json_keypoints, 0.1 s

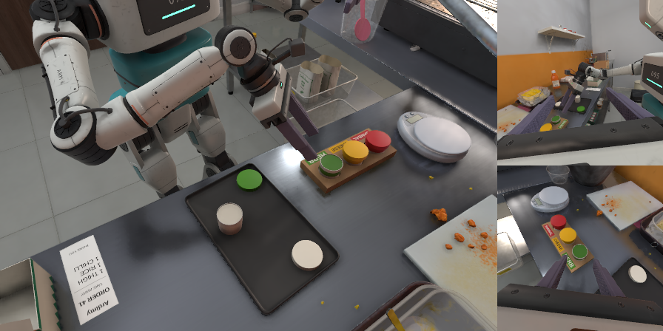R 575 -12 105, 52 34 -79, 55 -83 0, 64. L 407 201 293, 21 -97 -12, -98 -22 3, 128. Base. Camera 804 -455 580, -44 48 -76, 73 69 1
{"right": {"points": [512.6, -53.2, 199.2, 551.4, 22.6, 104.7, 597.9, -47.5, 105.0]}, "left": {"points": [381.0, 317.3, 306.8, 334.6, 184.7, 295.0, 478.9, 217.2, 290.6]}, "base": [0.0, 0.0, 0.000]}

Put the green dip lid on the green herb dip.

{"right": {"points": [488.5, -94.9, 199.2, 523.7, -18.6, 103.8, 572.6, -87.1, 104.1]}, "left": {"points": [381.0, 317.1, 306.5, 334.6, 184.5, 294.6, 478.9, 217.0, 290.2]}, "base": [0.2, 0.0, 0.000]}
